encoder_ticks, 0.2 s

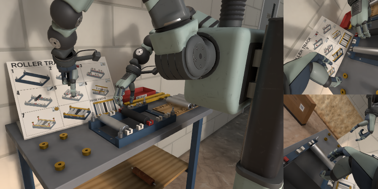R joints 120 2 58 106 16 -10 -66, 369 135 116, -3 0 -100, 1 100 0, 41, tips 13 12 105, 20 66 106, 5 66 105, -8 34 55. L joints 170 18 -38 129 -27 -14 -56, 400 337 192, 0 -1 -100, -91 42 0, 29, tips 13 -11 104, 12 -67 105, 5 -37 62, -8 -34 55. Torso joints 713. Base. Camera -191 614 375, 67 -68 -29, -71 -71 2
3413,2075,2711,3251,2232,1929,1292,41,13,12,105,20,66,106,5,66,105,-8,34,55,3979,2258,1617,3514,1739,1884,1412,29,13,-11,104,12,-67,105,5,-37,62,-8,-34,55,713,0,0,2048

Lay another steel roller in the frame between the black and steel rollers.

3433,2201,2675,3353,2232,1928,1229,41,13,13,105,20,65,106,5,66,105,-8,34,55,3980,2258,1616,3513,1739,1883,1411,29,13,-10,105,12,-67,105,5,-37,61,-8,-34,54,713,0,0,2048
